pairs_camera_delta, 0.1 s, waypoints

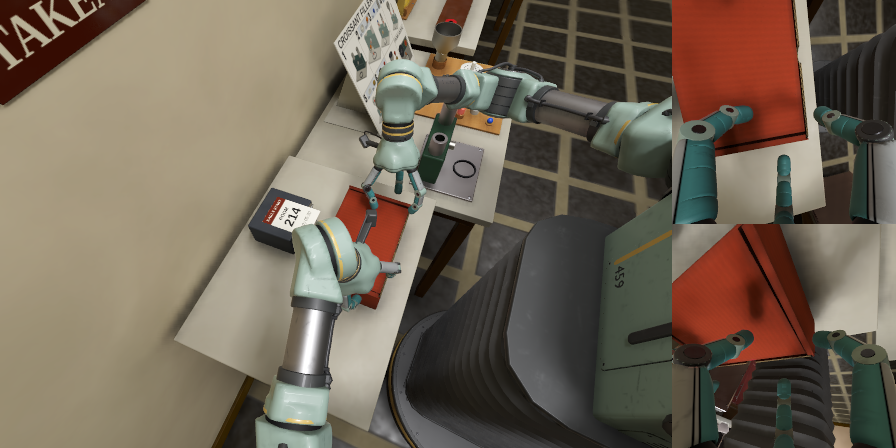R 132 -54 709, 8 78 62, 97 -20 12, 76, tips 0 -47 146, 39 22 146, -40 23 147. L 59 102 621, 32 28 91, 95 -17 -28, 77, tips 0 46 146, 41 -24 147, -40 -23 146. Base. Camera 1503, -2 -50 -86

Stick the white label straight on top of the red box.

R: position x=+0 y=-2 z=-2 grip=+1 thumb thumb_x=+0 thumb_y=+0 thumb_z=+0 index index_x=+1 index_y=+1 index_z=+0 middle middle_x=+0 middle_y=+0 middle_z=+0 | L: position x=-1 y=-1 z=-4 rotation rx=+0.0 ry=+0.1 rz=-0.1 grip=+1 thumb thumb_x=+0 thumb_y=+0 thumb_z=+0 index index_x=+0 index_y=+0 index_z=-1 middle middle_x=+0 middle_y=+0 middle_z=+0 | base forward=+0 left=+0 turn_left=+0.0
